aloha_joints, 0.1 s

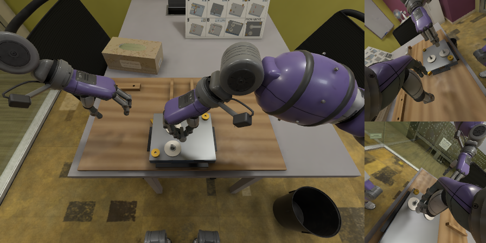R joints 87 39 -69 122 77 -67 -15, 375 3 864, -1 -2 -100, -1 100 -2, 5, tips 15 35 124, 24 54 126, 6 56 125, -10 43 56. L joints 132 69 -120 114 114 -42 -46, 438 200 870, 0 0 -100, -26 97 0, 59, tips 15 -10 125, 24 -84 125, 7 -84 125, -10 -40 66. Torso joints 382. Base. Head 0 58. Camera 170 0 1247, 53 0 -85, 0 -100 0
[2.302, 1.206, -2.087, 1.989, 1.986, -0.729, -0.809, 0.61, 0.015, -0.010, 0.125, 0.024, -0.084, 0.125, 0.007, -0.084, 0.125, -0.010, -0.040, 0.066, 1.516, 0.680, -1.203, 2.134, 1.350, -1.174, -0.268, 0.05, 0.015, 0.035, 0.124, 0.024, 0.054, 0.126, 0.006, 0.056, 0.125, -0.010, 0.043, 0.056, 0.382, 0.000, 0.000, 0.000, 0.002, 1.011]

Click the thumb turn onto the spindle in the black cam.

[2.303, 1.205, -2.087, 1.990, 1.985, -0.729, -0.807, 0.61, 0.015, -0.009, 0.124, 0.024, -0.084, 0.125, 0.007, -0.084, 0.125, -0.010, -0.040, 0.067, 1.486, 0.623, -1.232, 2.196, 1.143, -1.172, 0.002, 0.00, 0.018, 0.059, 0.115, 0.021, 0.041, 0.120, 0.005, 0.047, 0.120, -0.010, 0.043, 0.056, 0.382, 0.000, 0.000, -0.001, 0.002, 1.010]
